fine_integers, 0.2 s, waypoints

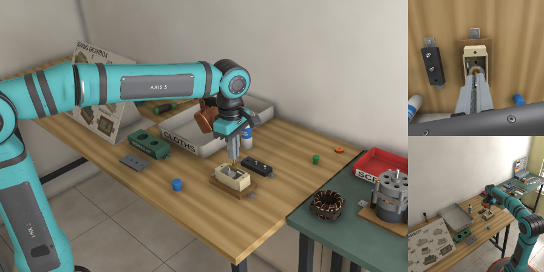R 549 -185 116, 0 0 -100, -99 -16 0, 4. Camera -139 -850 762, 57 64 -52, 71 -70 -9
54908,-18506,11649,23915,-20346,-75,436

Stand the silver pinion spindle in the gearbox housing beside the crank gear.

54903,-18598,7901,23914,-20348,-72,10
